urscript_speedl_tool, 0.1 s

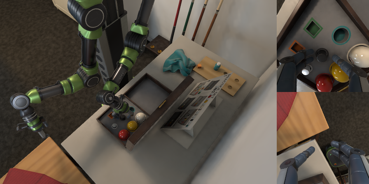R -527 988 343, 0 100 0, -47 0 88, 42, tips 0 -30 145, 12 29 146, -12 29 146. L -120 1068 455, -1 100 -1, 100 1 -8, 48, tips 0 33 146, 12 -32 147, -12 -32 147. Base. Camera 1120, -2 86 50, 100 3 0

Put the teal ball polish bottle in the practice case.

speedl(in_tool([0.000, 0.000, 0.000, 0.00, 0.00, 0.00]), a=5) # right
rq_move(170) # right
set_thumb([0.000, 0.000, 0.000]) # right
set_index([0.000, 0.000, 0.000]) # right
set_middle([0.000, 0.000, 0.000]) # right
speedl(in_tool([0.031, 0.045, -0.167, 0.00, 0.00, 0.00]), a=5) # left
rq_move(158) # left
set_thumb([0.000, 0.000, 0.000]) # left
set_index([0.000, 0.000, 0.000]) # left
set_middle([0.000, 0.000, 0.000]) # left
set_base([0.000, 0.000, 0.00])
